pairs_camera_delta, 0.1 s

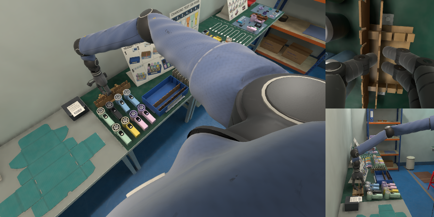R -397 -112 1101, 5 59 81, -71 -55 44, 7, tips 0 -15 176, 15 14 178, -15 14 178. Base. Camera 1720, 0 -55 -83

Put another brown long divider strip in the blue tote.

position x=+0 y=+0 z=+0 grip=-5 thumb thumb_x=+0 thumb_y=+4 thumb_z=+0 index index_x=+0 index_y=-4 index_z=+0 middle middle_x=+0 middle_y=-4 middle_z=+0 | base forward=+0 left=+0 turn_left=+0.0
